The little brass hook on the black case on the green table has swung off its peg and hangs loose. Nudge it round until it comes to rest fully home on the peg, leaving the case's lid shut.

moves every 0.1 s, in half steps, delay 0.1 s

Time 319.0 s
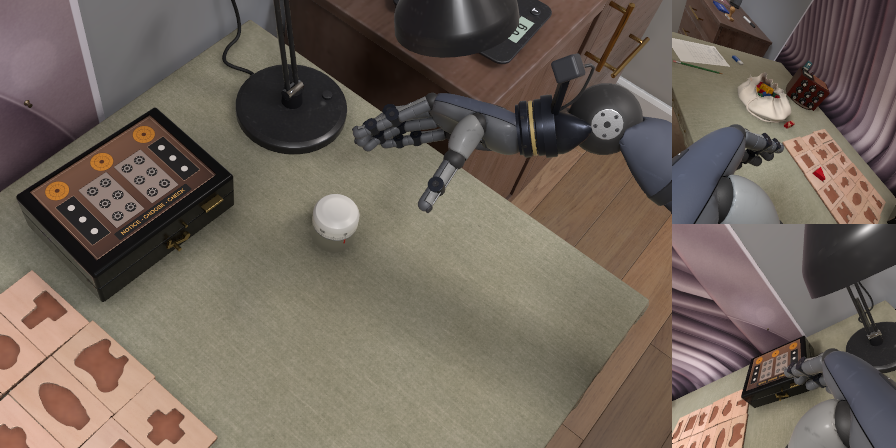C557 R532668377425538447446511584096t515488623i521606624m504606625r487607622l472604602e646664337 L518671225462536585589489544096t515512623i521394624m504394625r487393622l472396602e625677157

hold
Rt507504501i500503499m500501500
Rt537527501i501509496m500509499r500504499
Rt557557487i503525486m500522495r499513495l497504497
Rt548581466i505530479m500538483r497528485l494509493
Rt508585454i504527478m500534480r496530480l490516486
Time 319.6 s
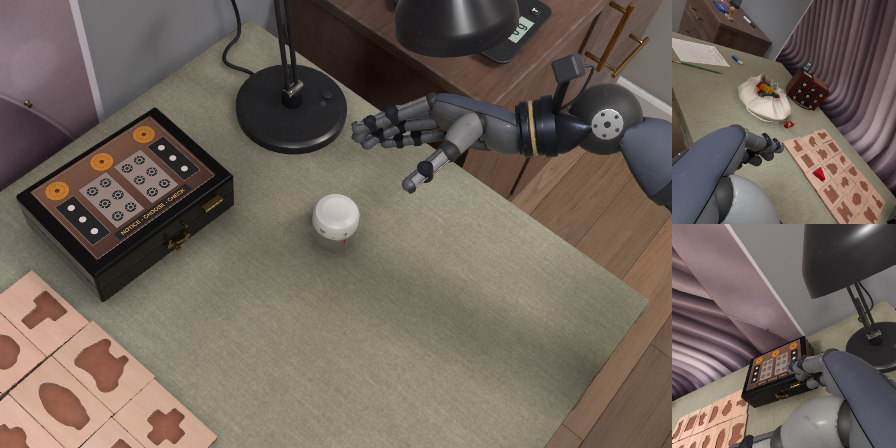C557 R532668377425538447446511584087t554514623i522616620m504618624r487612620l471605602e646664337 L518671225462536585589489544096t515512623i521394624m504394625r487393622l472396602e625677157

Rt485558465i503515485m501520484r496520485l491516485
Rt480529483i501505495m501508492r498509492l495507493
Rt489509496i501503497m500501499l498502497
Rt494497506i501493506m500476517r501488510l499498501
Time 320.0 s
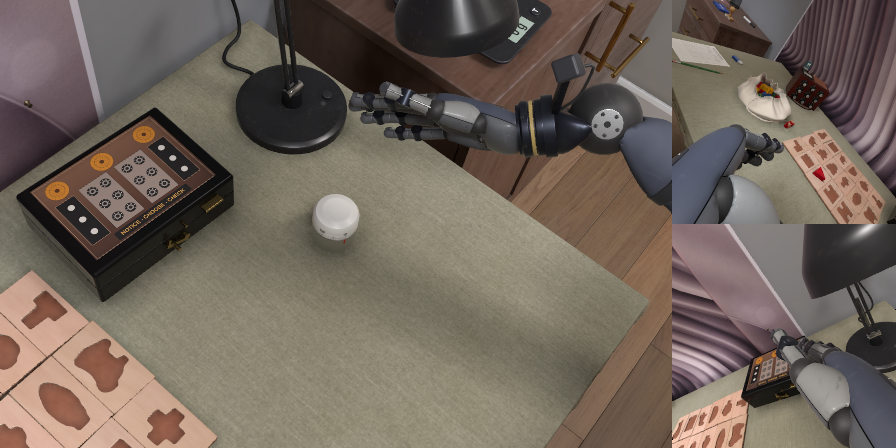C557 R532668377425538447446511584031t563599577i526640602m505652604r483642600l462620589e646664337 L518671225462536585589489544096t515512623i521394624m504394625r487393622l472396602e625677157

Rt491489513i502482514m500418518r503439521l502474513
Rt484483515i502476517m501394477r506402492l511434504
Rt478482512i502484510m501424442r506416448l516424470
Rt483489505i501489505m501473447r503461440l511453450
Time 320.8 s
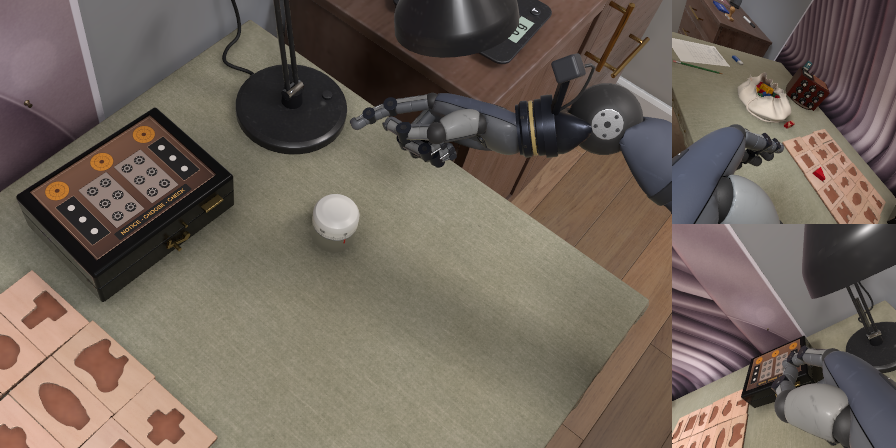C557 R532668377425538447446511584000t533579594i529610621m506540565r490537559l478536558e646664337 L518671225462536585589489544096t515512623i521394624m504394625r487393622l472396602e625677157

R480516488495510498500l500501497
R464530480493518494500
R451540472490526491500
R444546470487530490500e444556460
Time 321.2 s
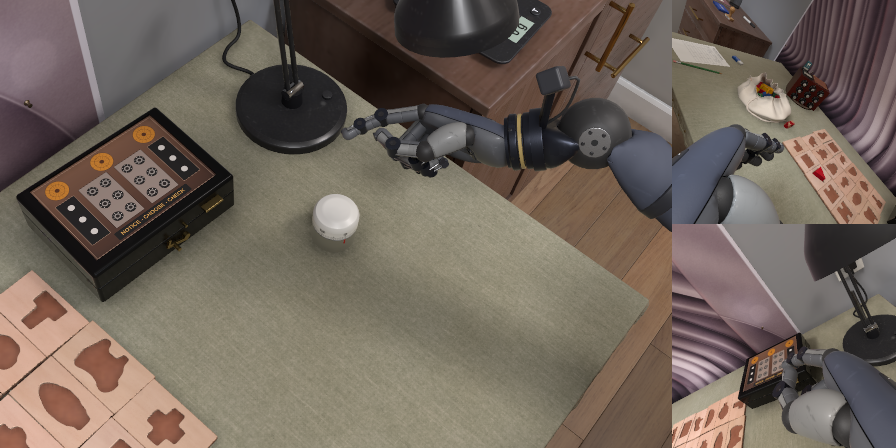C557 R528672375422538451453515587000t533578594i529610621m506540564r490537559l478537555e644667336 L518671225462536585589489544096t515512623i521394624m504394625r487393622l472396602e625677157

R439546470486532491500e437556460
R438546473487532488500e432548464
R438546473487532488500e428544464
R439548474487532490500e426540464
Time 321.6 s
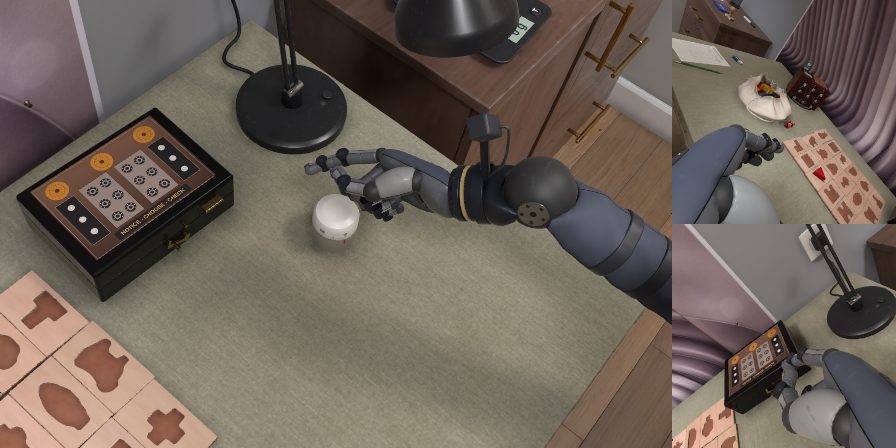C557 R513683368415541467478528593000t533578595i529610621m506540564r490537559l478537554e627681325 L518671225462536585589489544096t515512623i521394624m504394625r487393622l472396602e625676157

R437548475487532490500e423536468
R436548478487532488500e421528473
R436548480487532488500e420522477
R436548480487532490500e421518485
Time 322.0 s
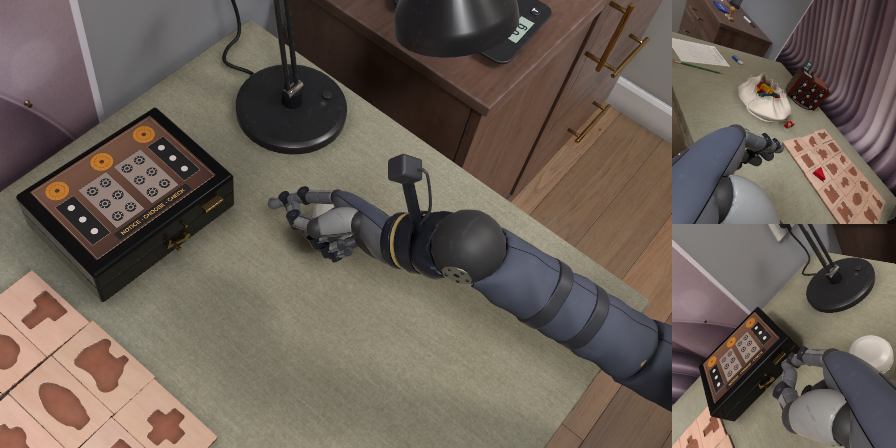C557 R501692364412544481499538593000t533578595i529610621m506540564r490537559l478537554e615686320 L518671225462536585589489544096t515512623i521394624m504394625r487393622l472396602e625677157

R436548480487532490500e421512494
R435550482487532488500e416506500
R436550484485532489500e414500505
R441544486487528490500e422496509
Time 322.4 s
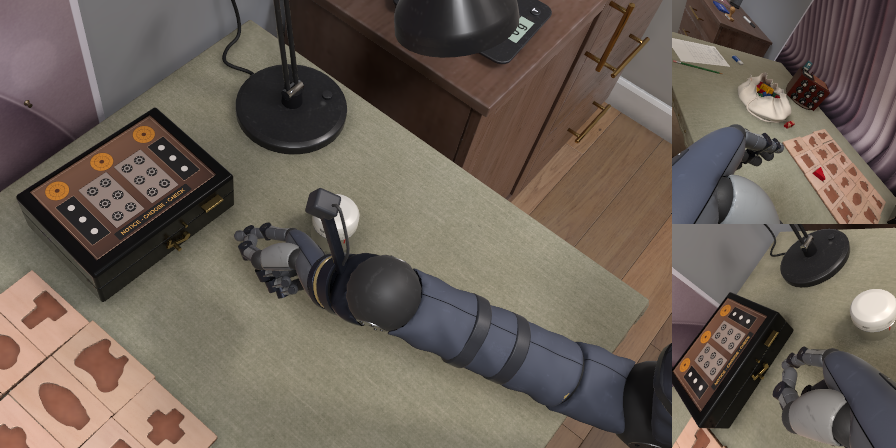C557 R485704360414551499527547584000t533578595i529610621m506540564r490537559l478537554e593688319 L518671225462536585589489544096t515512623i521394624m504394625r487393622l472396602e625676157

R450538487490524491500e433494511
R462530491492520495500e446492510
R473522496494514496500e460492507
R484512498497508497500e475496503
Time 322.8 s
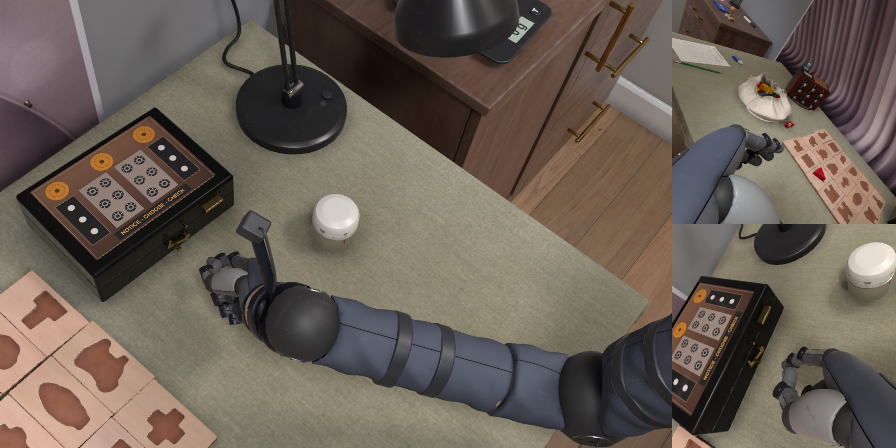C557 R476712358417555510542550576000t533578595i529610621m506540564r490537559l478537554e583687321 L518671225462536585589489544096t515512623i521394624m504394625r487393622l472396602e625677157

R495504498e490498502
hold
hold
R500502500
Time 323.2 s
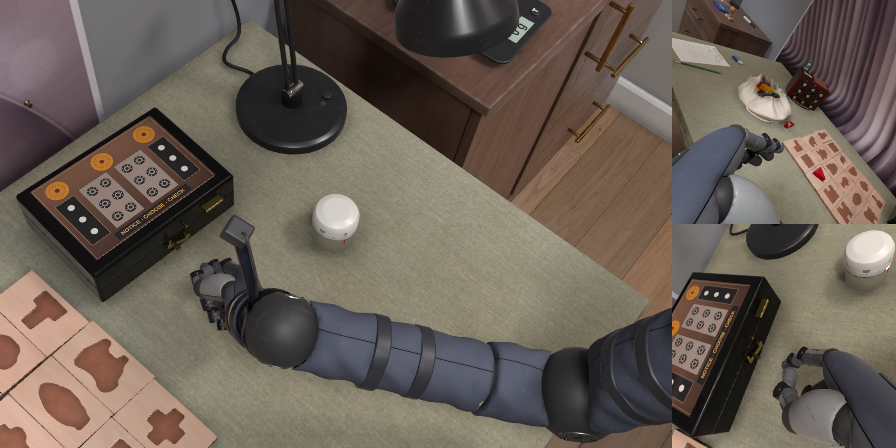C557 R474713358418556512545551573000t533578595i529610621m506540564r490537559l478537554e580687321 L518671225462536585589489544096t515512623i521394624m504394625r487393622l472396602e625676157

R494508507
R488516513
R481526522500498500500
R475532529
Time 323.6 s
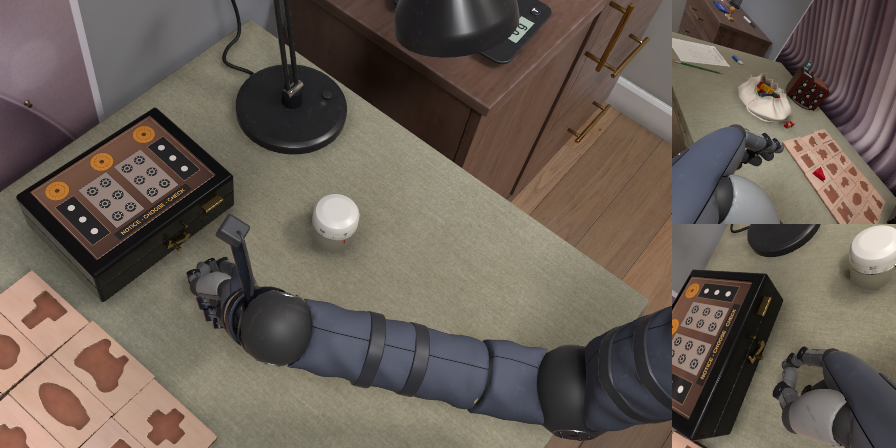C557 R471717361418556511545551574000t533578595i529610621m506540564r490537559l478537554e578686322 L518671225462536585589489544096t515512623i521394624m504394625r487393622l472396602e625676157

R473526530500498500500
R475518525
R481510518500498500500
R488504513
